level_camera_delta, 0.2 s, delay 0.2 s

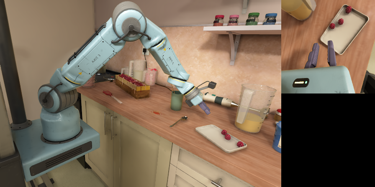R 306 271 633, 68 68 -28, -37 -1 -93, 24. Base. Camera 1269, 2 31 95, 100 -5 0

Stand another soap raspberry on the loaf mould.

R547530449500515499500 B500500500
